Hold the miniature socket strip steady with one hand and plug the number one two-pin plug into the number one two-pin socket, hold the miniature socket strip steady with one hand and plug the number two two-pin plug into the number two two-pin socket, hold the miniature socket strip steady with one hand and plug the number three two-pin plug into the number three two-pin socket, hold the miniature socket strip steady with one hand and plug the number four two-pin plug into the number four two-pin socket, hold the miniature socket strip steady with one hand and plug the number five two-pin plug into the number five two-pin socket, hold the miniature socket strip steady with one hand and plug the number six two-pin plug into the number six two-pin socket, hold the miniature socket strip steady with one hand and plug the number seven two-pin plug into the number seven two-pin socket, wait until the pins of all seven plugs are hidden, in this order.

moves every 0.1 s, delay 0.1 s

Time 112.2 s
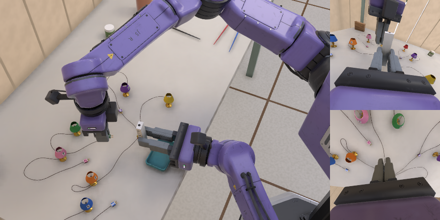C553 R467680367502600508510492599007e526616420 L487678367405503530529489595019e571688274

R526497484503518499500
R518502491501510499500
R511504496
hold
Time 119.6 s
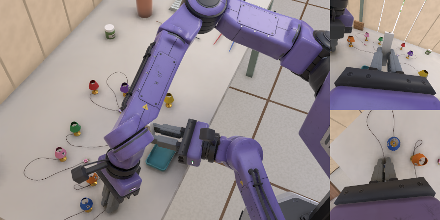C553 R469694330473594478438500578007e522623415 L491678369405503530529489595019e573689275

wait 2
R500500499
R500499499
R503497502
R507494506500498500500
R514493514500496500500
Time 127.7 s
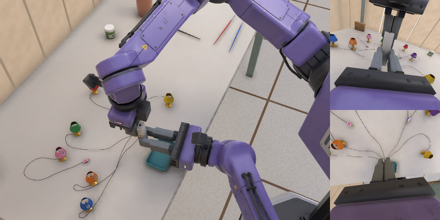C553 R482676369502599511532489594007e532614430 L487678367405503530529489595019e572689274

R500500500500500500500 L500500500
hold
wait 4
R500499499500500500515
R500499499500500500513
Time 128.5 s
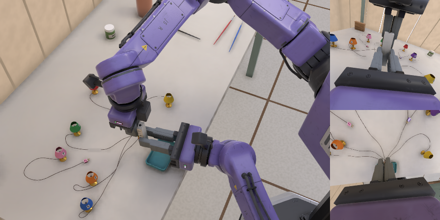C553 R482676369502599511532489594021e532614430 L487678367405503530529489595019e572689274

hold
R500500500
hold
R498498501
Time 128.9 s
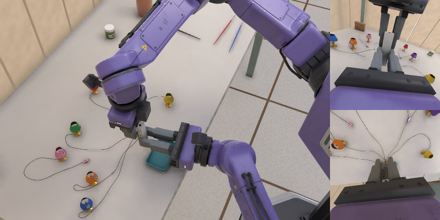C553 R482676369502599511532489594020e532614430 L487678367405503530529489595019e572689274

R496495502500501500500
R490491506499503500500
R484490512499508500500
R481496523498516501500
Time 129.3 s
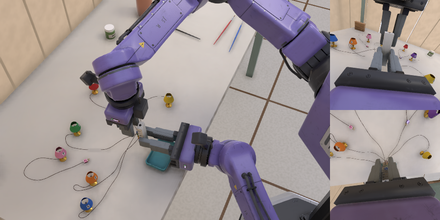C553 R479674371503599510535490593020e532613430 L487678367405503530529489595019e572689274

R481504533498524502500
R484513541497531502500
R486518545496535503500
R488520547496537503500
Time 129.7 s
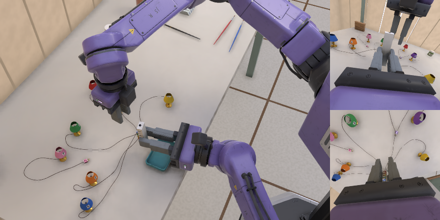C553 R474676384503600506563494577020e534618437 L487678367405503530529489595019e572689274

R489521546496537503500
R490522541497533502500
R491522535498527502500
R494519523499518501500
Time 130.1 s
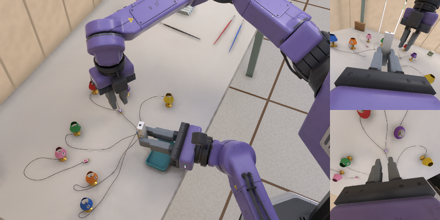C553 R470684398501600500589499546020e538625445 L487678367405503530529489595019e572689274

R497515513499511501500
R499509505
R500504502
hold
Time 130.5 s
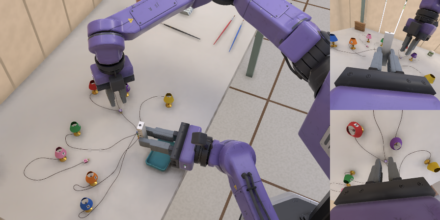C553 R469688402501600499593500537020e539628447 L487678367405503530529489595019e572689274

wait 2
L499499498
L498499496
L496499492
L495498489
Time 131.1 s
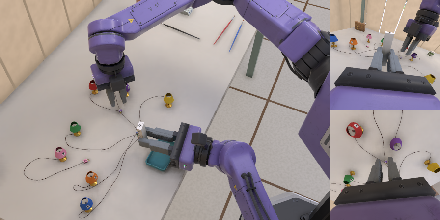C553 R469688402501600499593500537020e539628447 L487678366405503530529489595019e572688273

L493498487
L493497486
L493498485
L493498486
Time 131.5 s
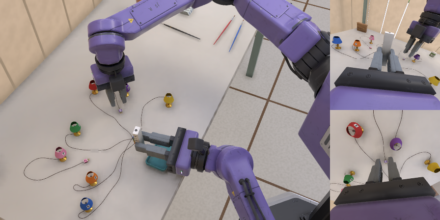C553 R469688402501600499593500537020e539628447 L484678362405503530529489595019e572688270

L494498489
L496499492
L498500496
hold
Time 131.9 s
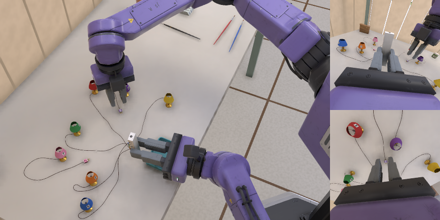C553 R469688402501600499593500537020e539628447 L482677358405503530529489595019e572687267

hold
hold
R500504500
R500509500
R500514501501499501500
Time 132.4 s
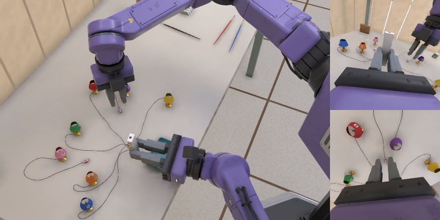C553 R469689402501600499593500537020e539628447 L482677358405503530529489595019e572687267

R500517501
R500516501
R500513501
R500509500
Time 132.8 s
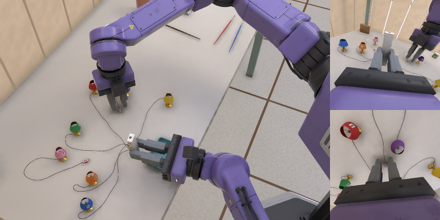C553 R469694402500600500592500538020e539630447 L482677358405503530529489595019e572687267

R500506500
hold
hold
hold
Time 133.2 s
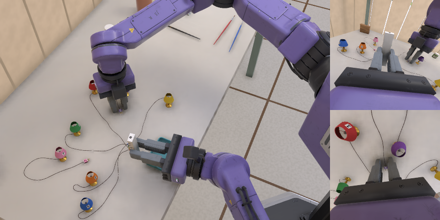C553 R469696402500600500592500538020e539630447 L482677358405503530529489595019e572687267

R500502500500500500480
hold
hold
hold
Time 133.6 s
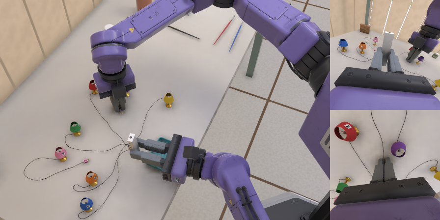C553 R469696402500600500592500538007e539630447 L482677358405503530529489595019e572687267

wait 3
R500501499
R500499499
R500493499
R500485497500498500500
R501475488500493499500e497485492 L502499502
R502470477501487498500e493482486 L504500506
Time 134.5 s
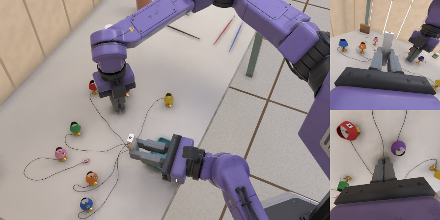C553 R469693402500600500592500539007e539628447 L482677358405503530529489595019e572687267

R503470463502478497500e487477476 L508501514
R504472451503470497500 L511502520
R505474442503465496500 L512502522
R506475439503463496500 L510501519
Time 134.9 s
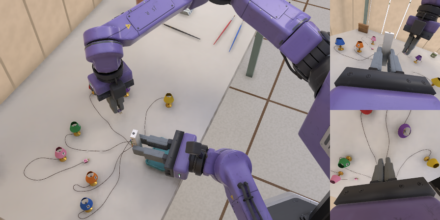C553 R470683389503600503578496562007e533620437 L485678363405503530529489595019e572688272

R506476439502464496500 L507501511
R507478442502465496500
R509484451502471497500
R511492462501478498500 L500500500
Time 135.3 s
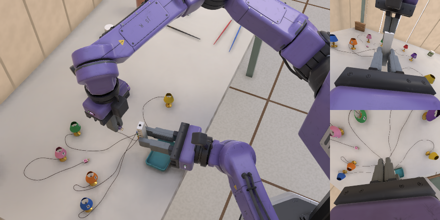C553 R472675368505600508545490589007e528614422 L487678367405503530529489595019e571688274

R511499477500487499500
R510503488500494499500
hold
hold
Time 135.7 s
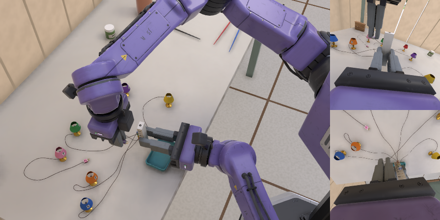C553 R475674360505599510530489595007e527614419 L487678367405503530529489595019e571688274

hold
hold
R503499506
R506499512500501500500
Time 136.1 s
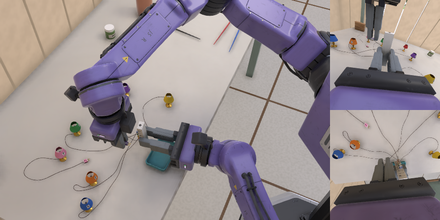C553 R476674361506599510530489595007e527614419 L487678367405503530529489595019e571688274

R509498520
R511497524499502499500e511497523
R510497522
R508498516
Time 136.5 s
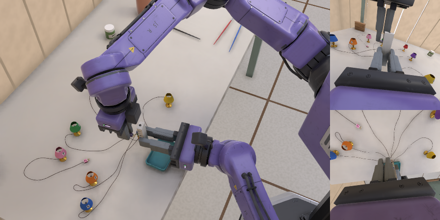C553 R479674368506599509532490594007e530613426 L487678367405503530529489595019e571688274

hold
hold
hold
hold
hold
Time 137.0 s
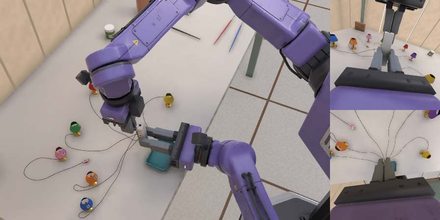C553 R480673370507599509532489594007e531613428 L487678367405503530529489595019e571688274

R501499500
hold
R503499499501500500500
R504499499
R505500498
R505500498
R505500498
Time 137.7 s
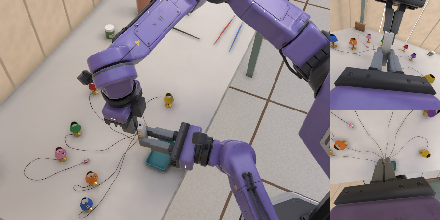C553 R481673369506599510532489594007e531613428 L487678367405503530529489595019e572688274

R505499498
R505499498
hold
R503500499
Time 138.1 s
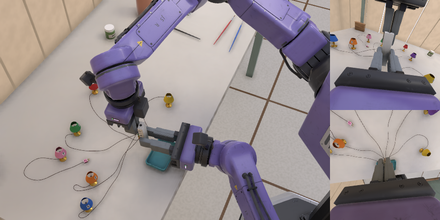C553 R483673369506599510532489594007e532613429 L487678367405503530529489595019e572688274

hold
hold
R502500499500501499514
R502499499500501499513
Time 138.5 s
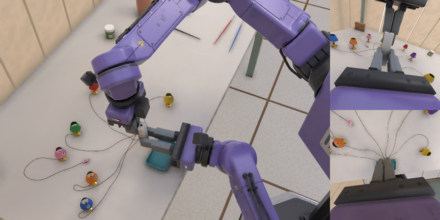C553 R483673369506599510532489594019e532613429 L487678367405503530529489595019e572688273

hold
hold
hold
R498498500
R495495501499499500500
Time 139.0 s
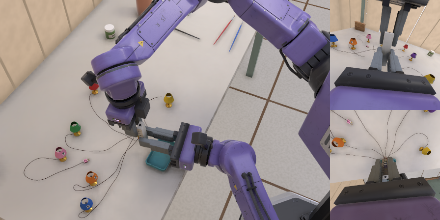C553 R483673369507599510533488594020e532613429 L487678367405503530529489595019e571688274

R487492500499496500500
R478491499499493501500
R468498495498485503500
R461506491496477505500
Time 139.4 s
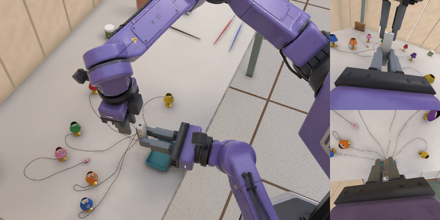C553 R477671369505599509525490596020e530612425 L487678367405503530529489595019e571688274

R457516486495470507500
R456521484494466508500
R456524481494464508500
R457525481494465508500
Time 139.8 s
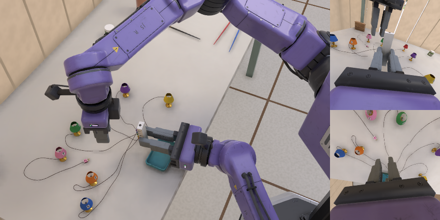C553 R462677364496600503489497599020e526617419 L487678367405503530529489595019e571688274

R462525483494468508500
R468525486495473507500
R479521490496481505500e494511491
R488517494498489503500e498505494
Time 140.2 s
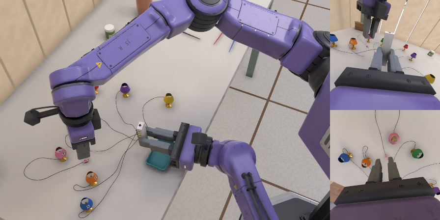C553 R450685359489599494457500590020e522623414 L487678367405503530529489595019e571688274

R495510497
hold
hold
hold
